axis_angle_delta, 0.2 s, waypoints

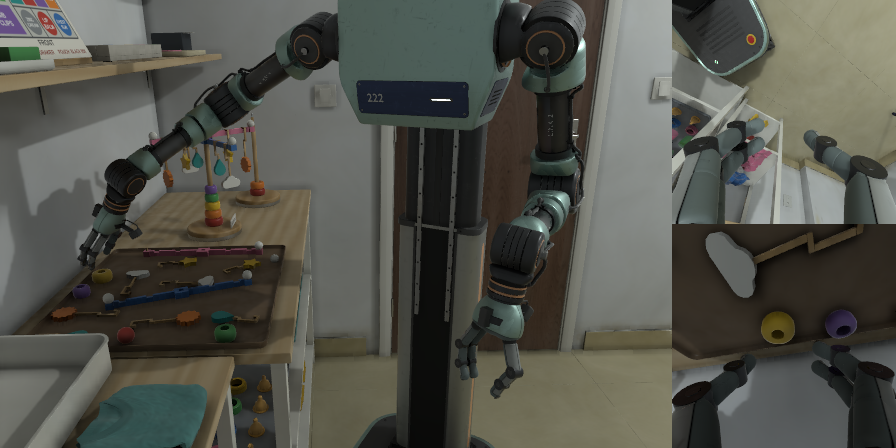R 344 -738 898, 13 -47 -87, 95 31 -3, 61, tips 0 -40 146, 12 39 147, -12 38 147. L 327 224 846, 20 -11 -97, 49 87 0, 42, tips 0 30 145, 12 -29 146, -12 -29 147. Base. Camera 1099 389 1390, -82 -47 -33, -49 87 -2

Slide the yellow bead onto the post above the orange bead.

right position: -0.8 -0.4 -0.2; rotation: -0.05 -0.50 -0.86 3.5; gripper: 6.1; thumb: 0.0 0.0 0.0; index: 0.0 0.0 0.0; middle: 0.0 0.0 0.0
left position: 0.0 0.1 0.0; rotation: -0.77 -0.27 -0.58 0.9; gripper: 4.2; thumb: 0.0 -0.1 0.0; index: 0.0 0.0 0.0; middle: 0.0 0.0 0.0
base: 0.0 0.0 0.0
